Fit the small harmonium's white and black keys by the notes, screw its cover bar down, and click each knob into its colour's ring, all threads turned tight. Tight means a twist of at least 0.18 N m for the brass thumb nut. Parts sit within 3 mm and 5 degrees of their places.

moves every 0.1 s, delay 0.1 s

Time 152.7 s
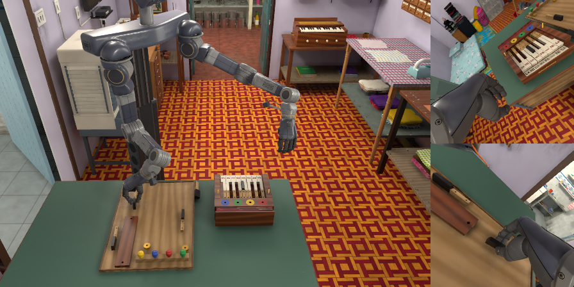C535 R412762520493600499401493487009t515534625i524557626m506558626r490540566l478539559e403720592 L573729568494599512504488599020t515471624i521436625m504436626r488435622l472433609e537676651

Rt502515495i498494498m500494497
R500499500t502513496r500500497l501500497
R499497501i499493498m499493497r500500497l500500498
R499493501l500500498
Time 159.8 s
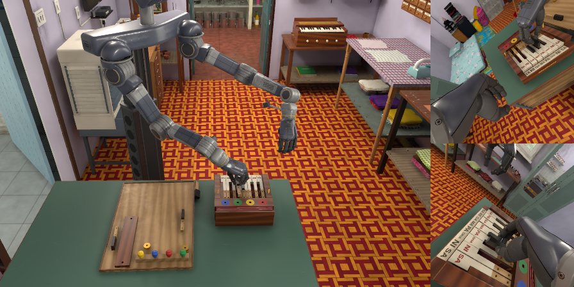C535 R522743527507600503600493503007t515536624i524557625m506558625r490543556l478542551e441706577 L573729568494599512504488599020t515471624i521436625m504436626r488435622l472433609e537676652

hold
hold
hold
R499499500
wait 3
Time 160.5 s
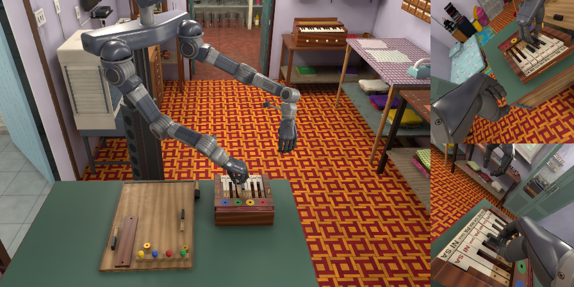C535 R522742527507600502600493503007t515536624i524557625m506558625r490543556l478542551e441706577 L573729568494599512504488599020t515471624i521436625m504436626r488435622l472433609e537676652

hold
R498501500503501500500
R498501500505502500500
R498501499505503500500
R498501499504503499500
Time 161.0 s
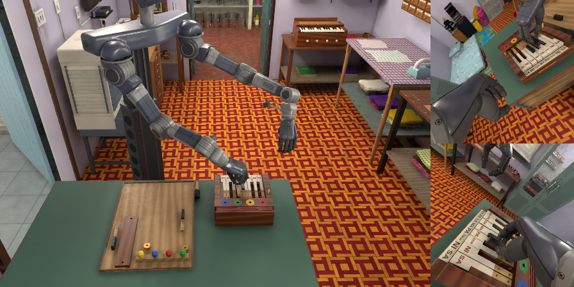C535 R522743527507599508600493500007t515536624i524557625m506558625r490543556l478542551e441706576 L573729568494599512504488599020t515471624i521436625m504436626r488435622l472433609e537676652

R498502500503502499500
R498502500502502500500
R499502500501501500500
R499503500
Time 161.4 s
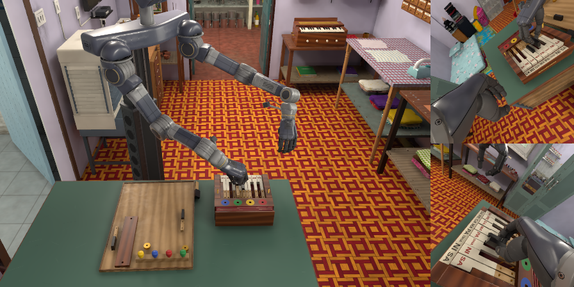C535 R522744527508599511600492497007t515536624i524557625m506558625r490543556l478542551e441706576 L573729568494599512504488599020t515471624i521436625m504436626r488435622l472433609e537676652

R499503500
R498504500
R498505500
R498505501
